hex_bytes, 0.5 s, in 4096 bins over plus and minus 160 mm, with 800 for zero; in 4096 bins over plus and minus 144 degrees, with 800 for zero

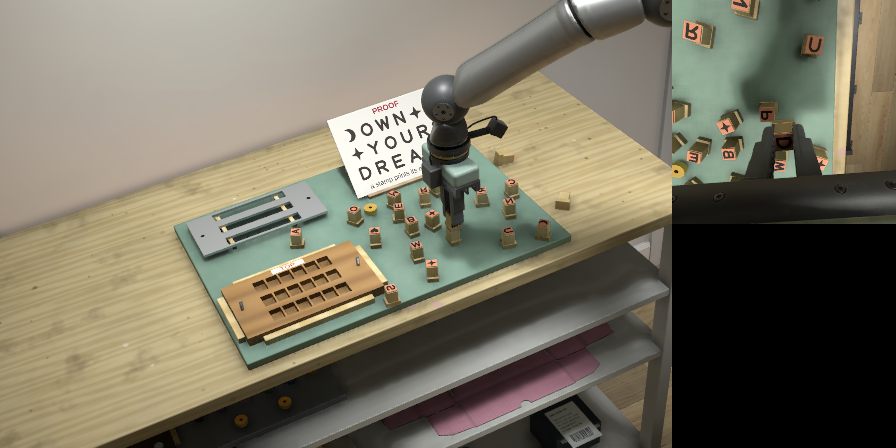R 81 1011 1302, 1 100 0, 42 0 -91, 17. Base. Camera 1107, -7 61 79, 99 12 0

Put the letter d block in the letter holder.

6EA84B81A800800804FFF800800800
